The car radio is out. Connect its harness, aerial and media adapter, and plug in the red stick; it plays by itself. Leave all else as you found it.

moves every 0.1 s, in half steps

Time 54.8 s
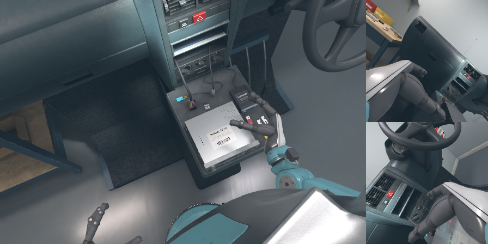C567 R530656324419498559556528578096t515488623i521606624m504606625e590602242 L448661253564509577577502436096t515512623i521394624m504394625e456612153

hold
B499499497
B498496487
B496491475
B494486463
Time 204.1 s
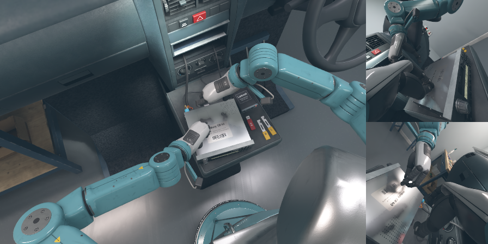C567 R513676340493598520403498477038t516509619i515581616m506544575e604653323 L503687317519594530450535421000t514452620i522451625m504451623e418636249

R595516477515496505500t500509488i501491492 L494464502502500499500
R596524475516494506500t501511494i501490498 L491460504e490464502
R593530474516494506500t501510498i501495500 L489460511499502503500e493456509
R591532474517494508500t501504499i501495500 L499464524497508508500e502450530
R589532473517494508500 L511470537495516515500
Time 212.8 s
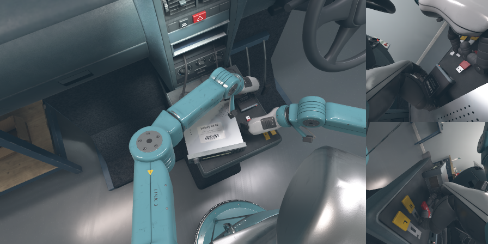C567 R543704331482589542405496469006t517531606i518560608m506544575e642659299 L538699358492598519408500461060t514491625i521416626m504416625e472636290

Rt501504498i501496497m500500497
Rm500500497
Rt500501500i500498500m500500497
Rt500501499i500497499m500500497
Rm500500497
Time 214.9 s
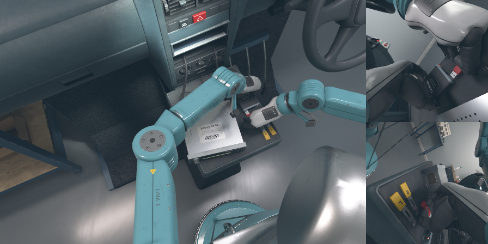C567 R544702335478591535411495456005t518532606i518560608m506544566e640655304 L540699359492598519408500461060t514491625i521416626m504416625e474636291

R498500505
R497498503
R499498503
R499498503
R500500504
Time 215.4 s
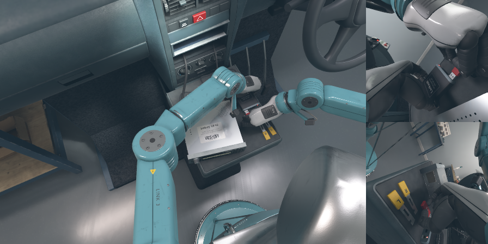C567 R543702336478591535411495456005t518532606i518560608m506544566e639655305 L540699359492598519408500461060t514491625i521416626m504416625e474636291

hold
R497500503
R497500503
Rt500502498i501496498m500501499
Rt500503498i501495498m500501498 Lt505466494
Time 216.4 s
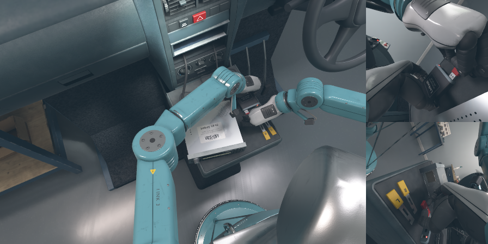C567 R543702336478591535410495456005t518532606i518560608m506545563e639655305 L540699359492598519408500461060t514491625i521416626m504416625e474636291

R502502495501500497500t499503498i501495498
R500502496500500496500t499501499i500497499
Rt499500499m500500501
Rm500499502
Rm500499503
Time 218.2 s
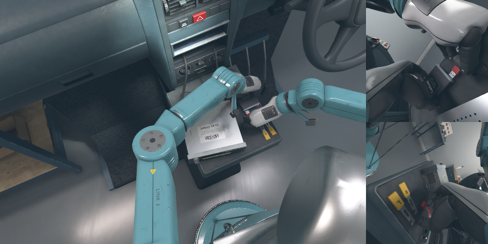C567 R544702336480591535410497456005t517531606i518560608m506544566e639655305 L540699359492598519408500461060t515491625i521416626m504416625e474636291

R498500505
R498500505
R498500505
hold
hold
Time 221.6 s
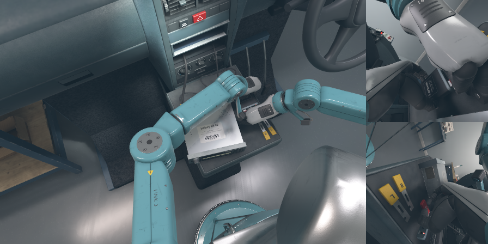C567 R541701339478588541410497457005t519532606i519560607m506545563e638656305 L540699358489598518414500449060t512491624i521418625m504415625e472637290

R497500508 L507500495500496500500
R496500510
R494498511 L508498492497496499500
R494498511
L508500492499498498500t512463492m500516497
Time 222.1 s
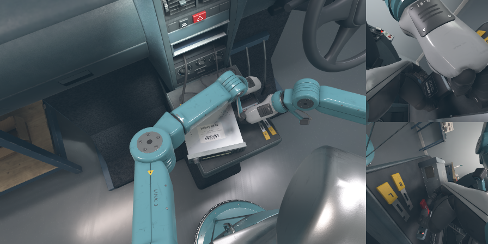C567 R540702340478588541409497458005t519532606i519560607m506545563e637657306 L539699358489598518415499448060t512492624i521418625m504415626e473637290

L508500494
hold
hold
R497498503t496508496 L507498495499502498500
R500498500 L506498498499506498500
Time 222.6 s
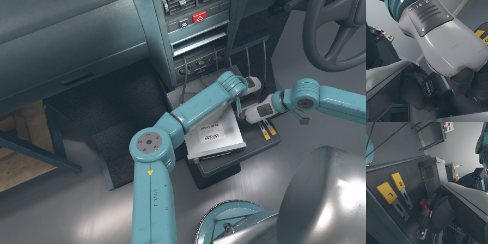C567 R540702340478588542409498458005t519532607i519560607m506545563e637657306 L539699358489598518414500449060t513492624i521418625m504415626e472637290

R501500497 L506500498499506498500
R501500497 L506500500500506500500
R499500498 L504500500500508500500
L503500501499508498500
L501500502499508498500
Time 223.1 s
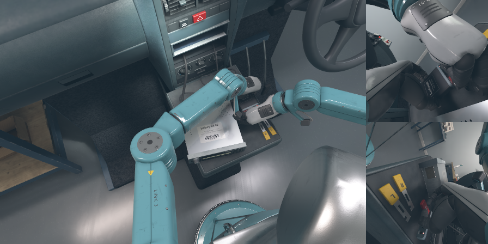C567 R541702339478588542409498458005t518532607i519560608m506545563e638657305 L540699358491598519410500456060t519492624i521418625m504416625e473637290

L502500504500508500500t505463493
hold
Lt501463493m500513498
hold
hold
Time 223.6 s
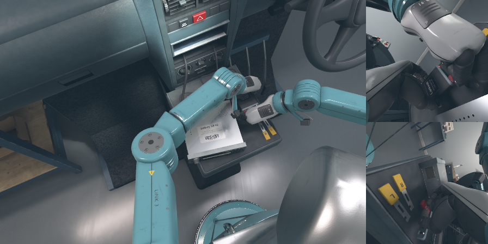C567 R541702340478588542409497458005t518532607i519560608m506545563e638657305 L540699358491598519409499459060t519492625i521418625m503417626e474637290

R501500497 Lt500463493
R502500495
R502498495 Lt499463493
hold
hold
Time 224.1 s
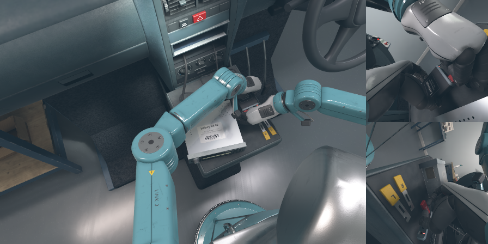C567 R541701339478588542409497458005t516532607i519560608m506545563e638656305 L540699358491598519409500459060t519492625i521418625m503417626e474637290

Lt498463493i500521497m501513497
Rt500506497i501493497 Lt498472496i500516498m501510498
R499500498t500502499i500498499 Lt499490500i500505500m500504500
R500498500t500499500i500501500 Lt500501500i500499500m499500500
Rt500498500 L498500501m499499500
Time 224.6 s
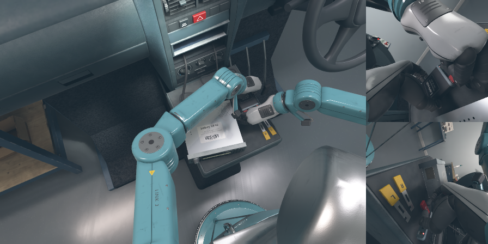C567 R541701339478588542409497458006t516532607i518561608m506545563e638656305 L540699358491598519409500459064t518495624i521416626m503416626e474637290

Rt500498500i500502500 Lt500501500i500498500m500498500
R500498500t500497500i500503500 Lt500501500i500498500m500497500
R500494500t500496500i499505500m500499503 Lt500505500i500494500m500494500
R501484502m500500506 Lt498507500i500491500m500492500
R503474501t501499500m500500506 L500498500t498505500i500493500
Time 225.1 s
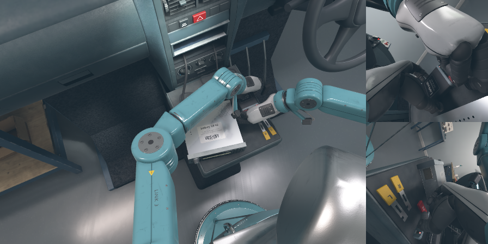C567 R541699339478588542409497458013t516527607i518566608m506544568e638656305 L540699358491598519409500459078t518501625i521408626m503408626e474637290

R506470498i500501500m500500506 Lt498501500
R508466494m500499505 L500496500t498499500
R519460483 L500484500m501500500
R532452469m500500502 L500472500t499499500
R545442457 L499466498
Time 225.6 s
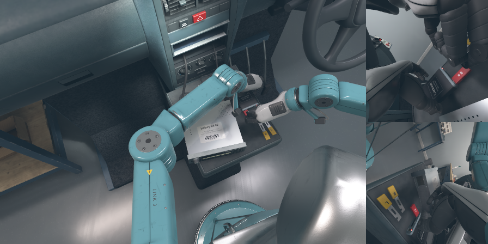C567 R547688334478588542409497458013t517527607i518566608m506543574e644650305 L540695358491598519409500459079t515500624i521407626m504406626e473636290

R549440451 L494462496
R540450457 L483450490
R530464468 L472436479e450462500
R517480484 L458436461498498496500
L447444442499494492500
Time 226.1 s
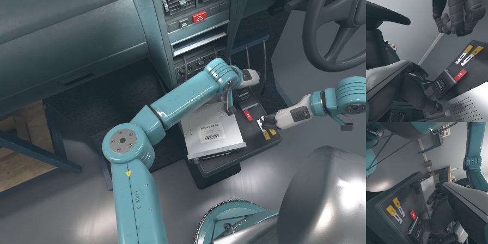C567 R555678326478588542409497458013t517527607i518566608m506544574e655639300 L533680352493598519409502458079t515500624i521407626m504406626e461628290

L438464426496492486500
L437480418496490484500
L437490414497490482500
R500500500 L438492411497490482500e406510422
L437494412497490482500e414506415
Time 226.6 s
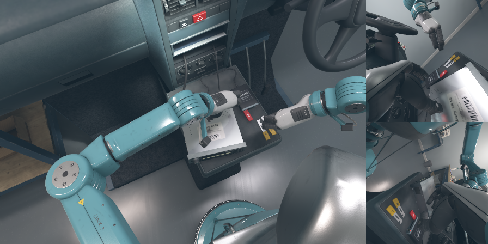C567 R555678326478588542409497458013t517527607i518566608m506544574e655639300 L516675330506598518415514449079t515500624i521407626m504406626e434629274

L437494412495490483500
L438494411495488483500
L440494415497490482500
L448494429497492484500
L461496445497494488500
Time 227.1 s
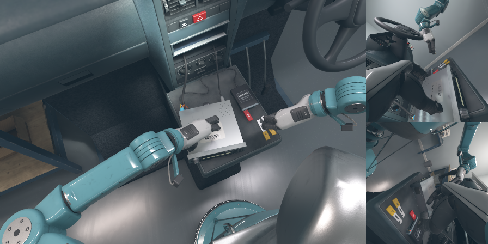C567 R555678326478588542409497458013t517527607i518566608m506544574e655639300 L501673309519597517423525442079t515500624i521407626m504406626e416630247

L480500469498496494500
hold
hold
hold
R510498502t500498500i500503500 L490486498t500503500i500496500m500496500
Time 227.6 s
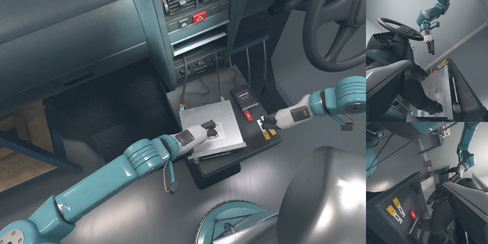C567 R555678326478588542409497458013t517527607i518566608m506544574e655639300 L500673306520597516424526441079t515500624i521406626m504406626e413629242

R519496505t499492500i499508500 L482470494t500509499i500494500m500491499
R522496506t498487503i498513502 L479458492t500511499i500489499m500488500
R522496506t497486509i498516510 L478454490t500508499m500492500
R525496507t499486514i499512515 L476454489m500496500
R522496506t500490512 L476454489
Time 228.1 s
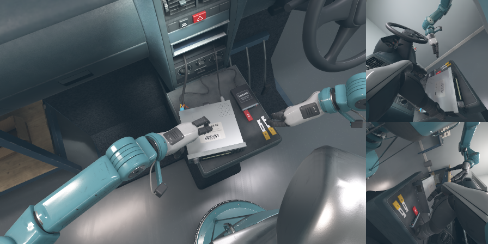C567 R561676328478588542409497458042t515508619i515587621m506544574e659632297 L493661304520597516424526440096t515512623i521395624m504394626e411623236

R512498503i500503505 L478458490
Ri499502501 L482466493
Ri500502501 L490482496
Rt500499500
hold
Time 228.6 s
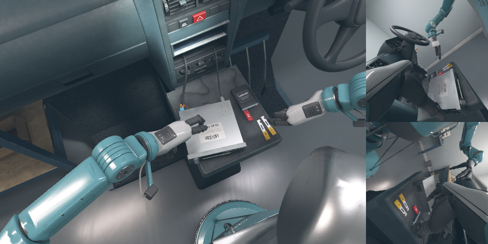C567 R562676328478588542409497458047t515505623i515589624m506544574e660630296 L490655302520597516424526441096t515512623i521394624m504394626e409620232

hold
hold
hold
hold
hold
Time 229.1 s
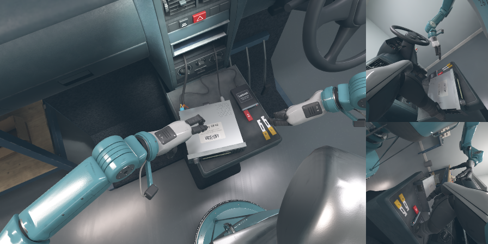C567 R562676328478588542409497458047t515504623i515589624m506544574e660630296 L490655302520597516424526440096t515512623i521394624m504394626e409620232

hold
hold
hold
hold
hold
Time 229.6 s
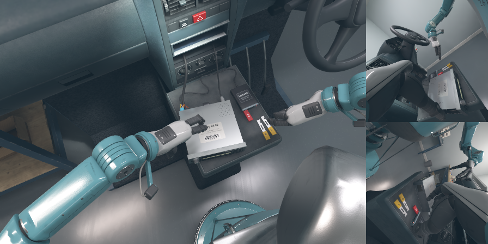C567 R562676328478588542409497458047t515504623i515589624m506544574e660630296 L490655302520597516424526440096t515512623i521394624m504394626e409620232

done
